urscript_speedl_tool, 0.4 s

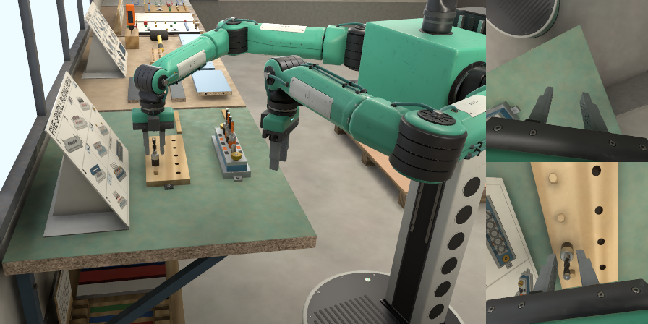R -230 608 1248, 0 100 0, 98 0 19, 30. L 101 508 1009, 0 100 -1, -42 -1 -91, 42. Base. Camera 675, 2 46 89, 100 -4 0

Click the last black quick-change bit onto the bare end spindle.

speedl(in_tool([-0.001, 0.001, 0.000, 0.00, 0.00, 0.00]), a=5) # right
rq_move(255) # right
speedl(in_tool([0.000, 0.000, 0.000, 0.00, 0.00, 0.00]), a=5) # left
rq_move(158) # left
set_base([0.000, 0.000, 0.000])
